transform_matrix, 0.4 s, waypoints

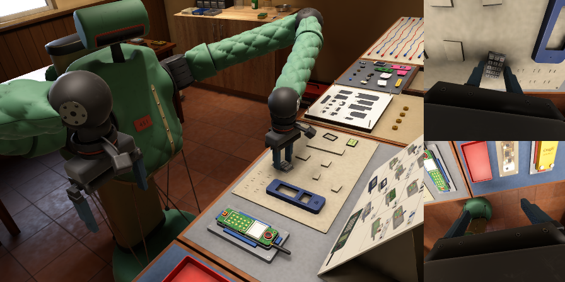R 529 -438 260, 0 0 -100, 0 -100 0, 110. L 610 95 21, 0 0 -100, -26 -96 0, 43. Camera 954 -671 659, -53 65 -54, 81 57 -11
right matrix: 1.000 0.001 -0.002 0.529 0.001 -1.000 0.002 -0.438 -0.002 -0.002 -1.000 0.260; gripper: 0.110
left matrix: 0.965 -0.262 -0.001 0.610 -0.262 -0.965 -0.001 0.095 0.000 0.001 -1.000 0.021; gripper: 0.043

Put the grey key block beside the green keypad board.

right matrix: 1.000 0.003 -0.002 0.529 0.003 -1.000 0.002 -0.438 -0.002 -0.002 -1.000 0.260
left matrix: 0.965 -0.263 0.001 0.609 -0.263 -0.965 -0.001 0.095 0.001 0.001 -1.000 0.016
